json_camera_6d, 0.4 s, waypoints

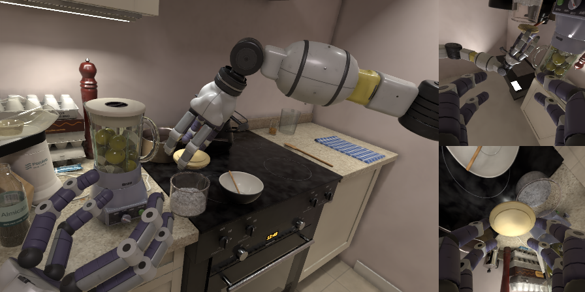R -104 9 826, -52 71 47, -34 33 -88, 110, tips 29 -66 235, 29 70 234, -29 54 234, -29 -53 234. L -170 100 472, 43 -67 60, -89 -20 42, 126, tips 30 75 235, 29 -76 234, -29 -76 234, -29 75 234. Camera 491, 13 -92 -37
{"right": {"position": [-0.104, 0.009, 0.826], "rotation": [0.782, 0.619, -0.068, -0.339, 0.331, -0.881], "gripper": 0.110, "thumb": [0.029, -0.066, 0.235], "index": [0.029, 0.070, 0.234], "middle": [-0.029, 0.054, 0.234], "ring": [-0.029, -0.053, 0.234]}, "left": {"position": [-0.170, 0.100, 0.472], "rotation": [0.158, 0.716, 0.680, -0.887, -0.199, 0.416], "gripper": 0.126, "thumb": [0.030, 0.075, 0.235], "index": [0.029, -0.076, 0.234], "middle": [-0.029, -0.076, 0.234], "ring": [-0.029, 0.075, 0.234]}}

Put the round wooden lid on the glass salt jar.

{"right": {"position": [-0.101, 0.043, 0.761], "rotation": [0.830, 0.557, 0.039, -0.191, 0.348, -0.918], "gripper": 0.095, "thumb": [0.029, -0.061, 0.234], "index": [0.029, 0.061, 0.234], "middle": [-0.029, 0.054, 0.234], "ring": [-0.029, -0.054, 0.234]}, "left": {"position": [-0.170, 0.100, 0.472], "rotation": [0.161, 0.713, 0.683, -0.888, -0.198, 0.416], "gripper": 0.125, "thumb": [0.029, 0.075, 0.235], "index": [0.029, -0.076, 0.234], "middle": [-0.029, -0.076, 0.234], "ring": [-0.029, 0.076, 0.234]}}
